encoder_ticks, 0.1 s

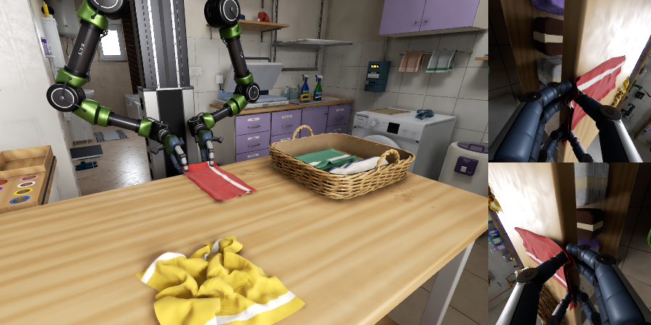R joints -76 -37 106 -93 -69 -64, 315 -80 889, 70 14 -70, -71 0 -71, 0, tips 0 -9 146, 12 4 148, -12 4 148. L joints -80 -30 103 -90 -73 -69, 317 27 890, 70 -14 -70, 71 -1 71, 0, tips 0 8 147, 12 -6 147, -12 -5 148. Torso joints 733. Base. Camera 1190 -361 1263, -79 49 -36, 53 85 0
1189,1632,3253,990,1261,1322,0,0,-9,146,12,4,148,-12,4,148,1142,1712,3220,1022,1222,1266,0,0,8,147,12,-6,147,-12,-5,148,733,0,0,2048

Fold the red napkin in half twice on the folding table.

1189,1632,3253,991,1261,1322,0,0,8,138,12,-10,141,-12,-11,140,1143,1712,3220,1022,1222,1266,0,0,-10,137,12,7,141,-12,12,140,733,0,0,2048
